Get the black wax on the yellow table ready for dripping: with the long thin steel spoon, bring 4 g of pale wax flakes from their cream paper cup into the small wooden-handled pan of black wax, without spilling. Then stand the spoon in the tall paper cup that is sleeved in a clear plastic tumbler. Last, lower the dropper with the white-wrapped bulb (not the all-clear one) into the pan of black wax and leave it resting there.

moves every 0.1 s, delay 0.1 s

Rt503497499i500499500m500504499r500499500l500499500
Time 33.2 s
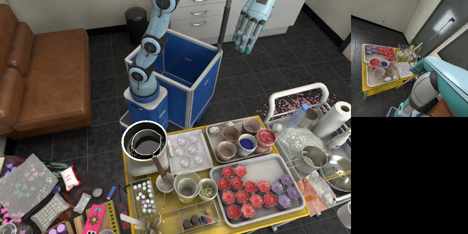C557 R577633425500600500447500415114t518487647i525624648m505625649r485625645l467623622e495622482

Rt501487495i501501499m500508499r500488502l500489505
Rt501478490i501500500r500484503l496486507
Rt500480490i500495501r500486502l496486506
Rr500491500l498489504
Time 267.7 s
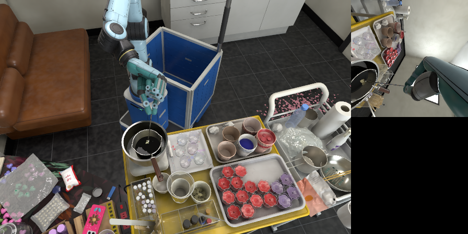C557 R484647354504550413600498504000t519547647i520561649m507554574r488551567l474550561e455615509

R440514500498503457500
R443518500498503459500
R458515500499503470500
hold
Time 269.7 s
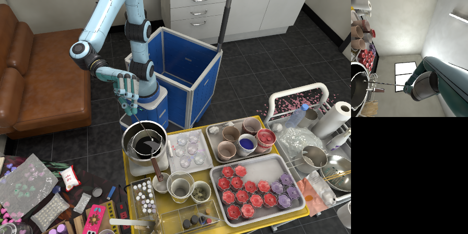C557 R472645353524546414591458503000t519547647i520561649m507554574r488551567l474550561e457615503

R584485506502494527500
R586493507502494525500
R585499501501495523500
R578503488501495521500
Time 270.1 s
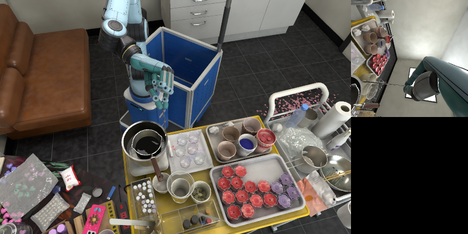C557 R498640355513555417599489509000t519547647i520561649m507554574r488551567l474550561e454615505

R570509471501495518500
R561514453501496514500
R555518440501496512500
R551521432501497511500
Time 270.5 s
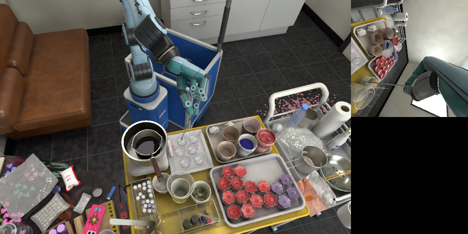C557 R521642348504558418599511513000t519547647i520561649m507554574r488551567l474550561e455614491

R548523430501497510500
R544524432500497509500
R536528440501498505500
R522534452501498499500
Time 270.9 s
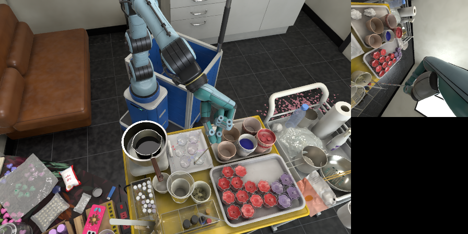C557 R536649326500560420596523517000t519547647i520561649m507554574r488551567l474550561e467619464

R506540466502499493500
R490544479503499486500
R479545487504499481500
R473541492504500478500
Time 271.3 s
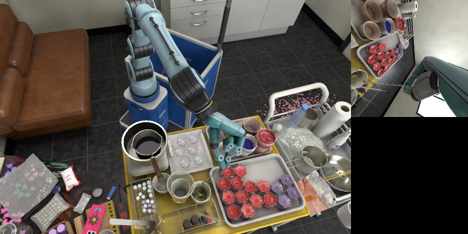C557 R541661313504562422597518519000t519547647i520561649m507554574r488551567l474550561e471623451

R471537493504500478500
R473532494504500480500t501517494i502487495
R476527494503500483500
R482522495503500486500
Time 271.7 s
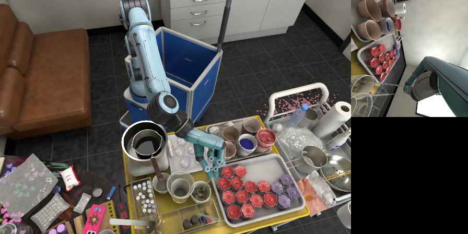C557 R534674311519563425598494519000t519547647i520561649m507554574r488551567l474550561e466624450

R487517497502501490500
R492513498502501493500
R496510500501500495500
R501507501501500496500
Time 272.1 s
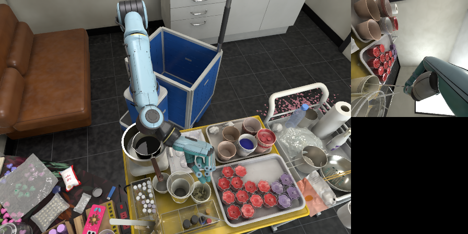C557 R529680310527562426596480518000t518546647i520560649m507554574r488551567l474550561e463625448

R506505502500500497500
R509503502501500497500
R511502503
R511501503500500498500
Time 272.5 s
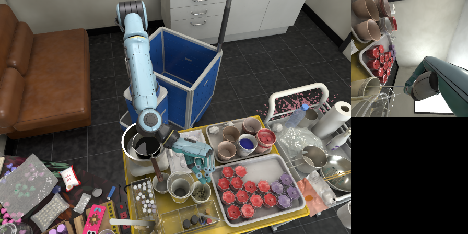C557 R530682310529562427595476518000t518546647i520560649m507554574r488551567l474550561e463625447

R510500503500500498500
R506500502
hold
Rt505518493i502489496
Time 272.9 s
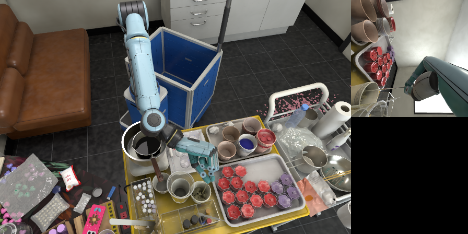C557 R533682311531561427595474518000t517546647i520559649m507554574r488551567l474550561e464625447

hold
hold
hold
hold
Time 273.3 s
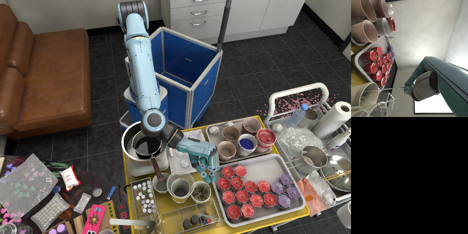C557 R534682311531561427595474518000t517546647i520560649m507554574r488551567l474550561e464625447

hold
hold
hold
hold
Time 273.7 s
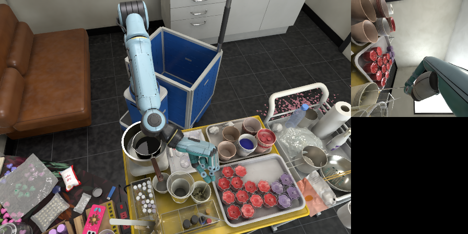C557 R534682311531561427595474518000t517546647i520560649m507554574r488551567l474550561e464625447

hold
hold
hold
Rt506518494
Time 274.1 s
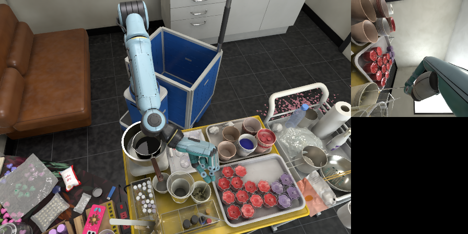C557 R534682311531561427595474518000t517546647i520560649m507554574r488551567l474550561e464625447

hold
hold
hold
hold
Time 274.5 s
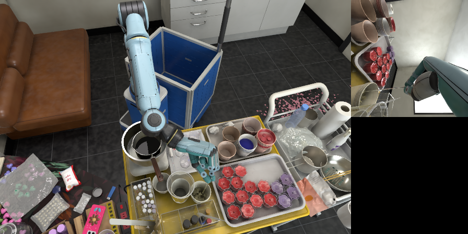C557 R534682311531561427595474518000t517546647i520560649m507554574r488551567l474550561e464625447

hold
hold
hold
hold
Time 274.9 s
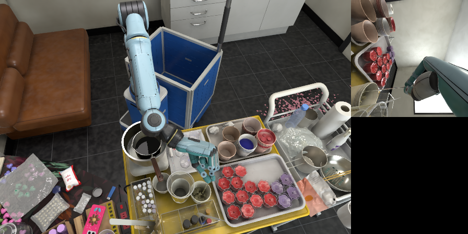C557 R534682311531561427595474518000t517546647i520560649m507554574r488551567l474550561e464625447

hold
hold
hold
hold
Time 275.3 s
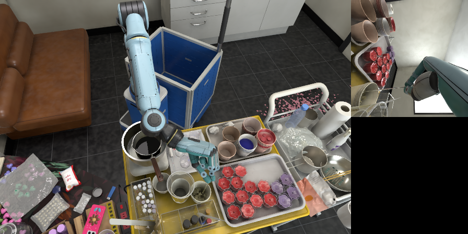C557 R534682311531561427595474518000t517546647i520560649m507554574r488551567l474550561e464625447

hold
hold
hold
hold
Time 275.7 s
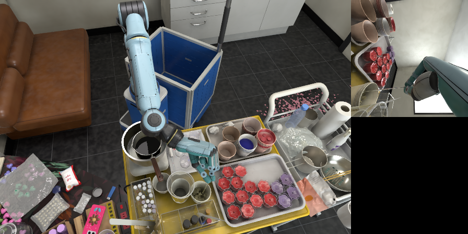C557 R534682311531561427595474518000t517546647i520560649m507554574r488551567l474550561e464625447

Rt507518493
hold
hold
hold
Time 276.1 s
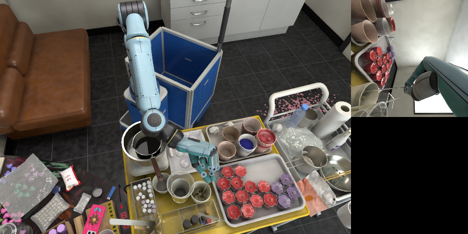C557 R534682311531561427595474518000t517546647i520560649m507554574r488551567l474550561e464625447

hold
hold
hold
hold
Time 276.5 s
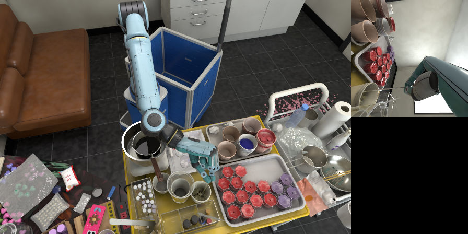C557 R534682311531561427595474518000t517546647i520560649m507554574r488551567l474550561e464625447

hold
hold
hold
hold
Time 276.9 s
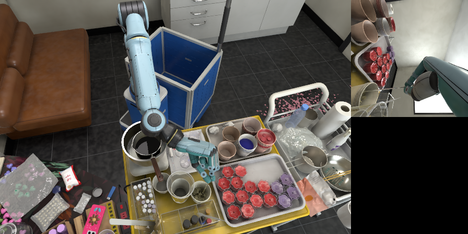C557 R534682311531561427595474518000t517546647i520560649m507554574r488551567l474550561e464625447

hold
hold
hold
hold
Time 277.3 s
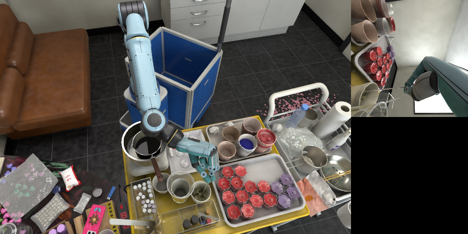C557 R534682311531561427595474518000t517546647i520560649m507554574r488551567l474550561e464625447

hold
hold
hold
hold
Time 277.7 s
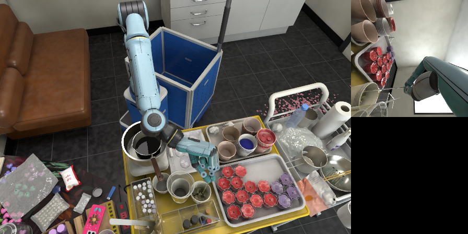C557 R534682311531561427595474518000t517546647i520560649m507554574r488551567l474550561e464625447

hold
hold
hold
hold
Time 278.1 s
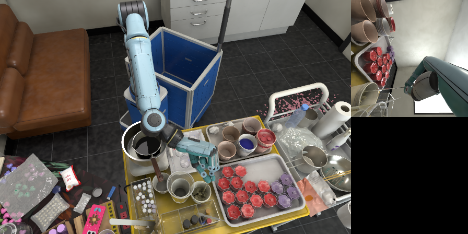C557 R534682311531561427595474518000t517546647i520560649m507554574r488551567l474550561e464625447

hold
hold
hold
Rt508518494
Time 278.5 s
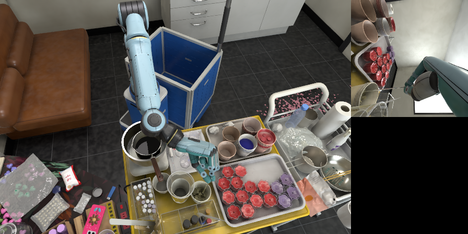C557 R534682311531561427595474518000t517546647i520560649m507554574r488551567l474550561e464625447

hold
hold
hold
hold
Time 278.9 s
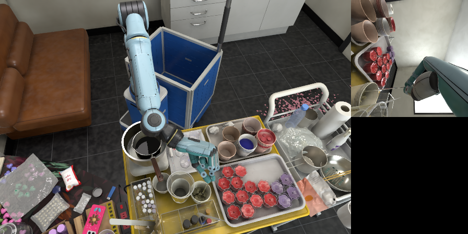C557 R534682311531561427595474518000t518546648i520560649m507554574r488551567l474550561e464625447

hold
hold
hold
hold
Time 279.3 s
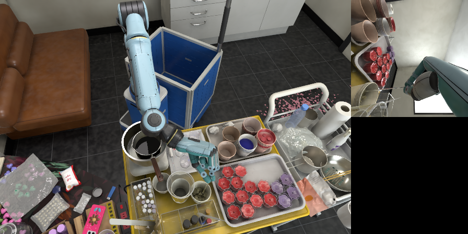C557 R534682311531561427595474518000t518546648i520559649m507554574r488551567l474550561e464625447

hold
hold
hold
hold
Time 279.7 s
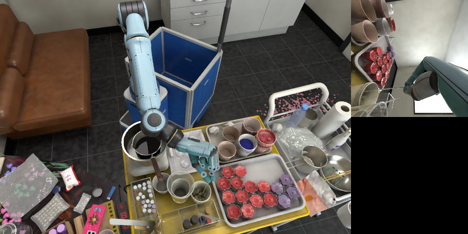C557 R534682311531561427595474518000t518546648i520560649m507554574r488551567l474550561e464625447

hold
hold
hold
hold
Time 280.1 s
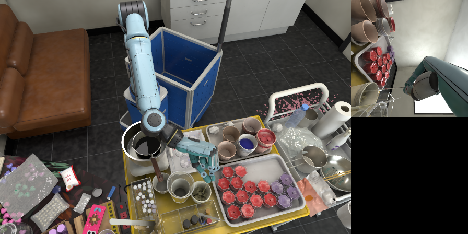C557 R534682311531561427595474518000t518546648i520560649m507554574r488551567l474550561e464625447

hold
hold
hold
hold
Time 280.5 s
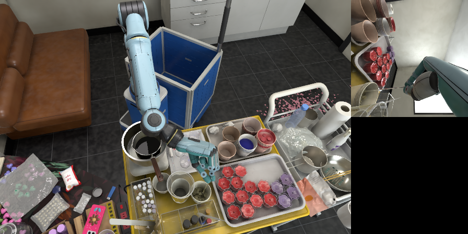C557 R534682311531561427595474518000t518546648i520560649m507554574r488551567l474550561e464625447

hold
hold
hold
hold
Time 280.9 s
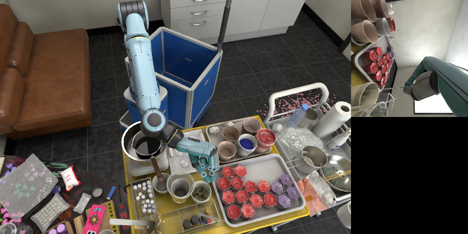C557 R534682311531561427595474518000t518546648i520560649m507554574r488551567l474550561e464625447

hold
hold
hold
hold
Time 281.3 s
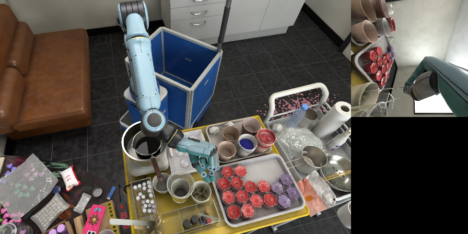C557 R534682311531561427595474518000t518546648i520560649m507554574r488551567l474550561e464625447

hold
hold
hold
hold
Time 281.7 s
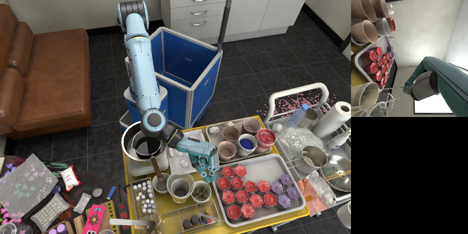C557 R534682311531561427595474518000t518546648i520560649m507554574r488551567l474550561e464625447

hold
hold
hold
hold
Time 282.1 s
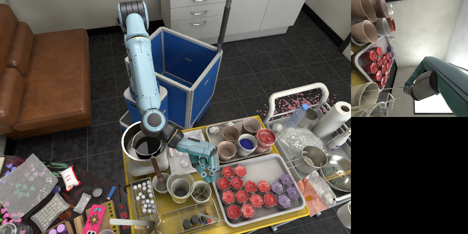C557 R534682311531561427595474518000t518546648i520560649m507554574r488551567l474550561e464625447

hold
hold
hold
hold
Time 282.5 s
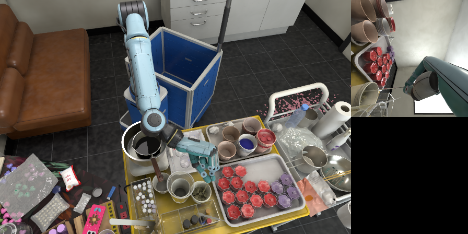C557 R534682311531561427595474518000t518546648i520560649m507554574r488551567l474550561e464625447

hold
hold
hold
hold
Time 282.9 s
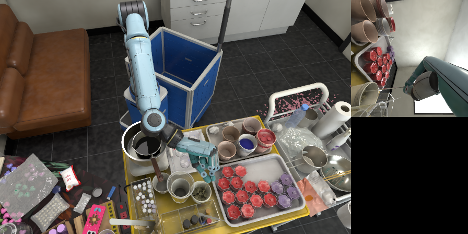C557 R534682311531561427595474518000t519546648i520560649m507554574r488551567l474550561e464625447

hold
hold
hold
R501500500500500501500
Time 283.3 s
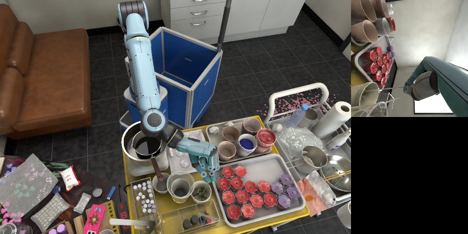C557 R534682311531561427595474518000t519546648i520560649m507554574r488551567l474550561e464625447

R505500502499500506500
R509500503499500512500
R512500504498500517500
R513501505498500518500
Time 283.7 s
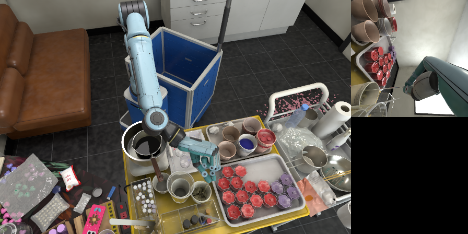C557 R535682311528562427596479519000t519546648i520560649m507554574r488551567l474550561e465625448

R512501505497500517500
R511501506497500516500
R510502507498500513500
R509502507498501511500
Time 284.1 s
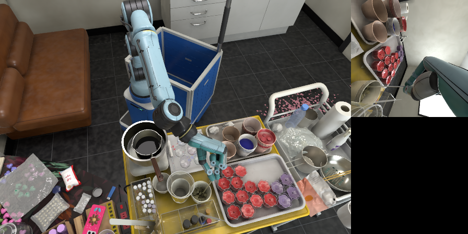C557 R538683313515564425598499519000t520546648i520560649m507554574r488551567l474550561e468624449

R508503507498501509500
R508503506498500507500t504518493
R507503505499500507500
R507503504499500506500
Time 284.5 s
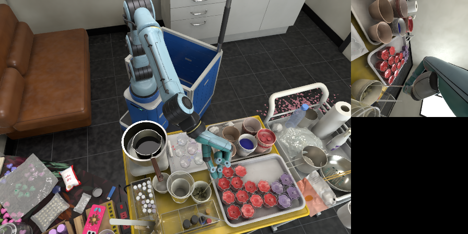C557 R540684315508564423598510518000t520546648i520560649m507554574r488551567l474550561e470624451

R507503503499500507500
R507504503499500506500
R507504503499500507500
R507505503499500507500
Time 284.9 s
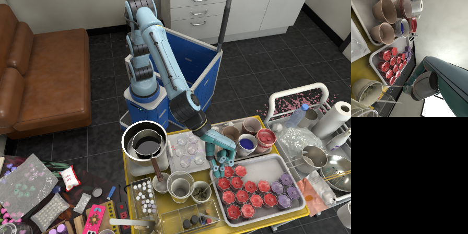C557 R543685316503563422597518518000t519546648i520560649m507554574r488551567l474550561e472624452

R506505503498500507500
R506506503498500508500
R506507502498500508500
R506506502498500508500
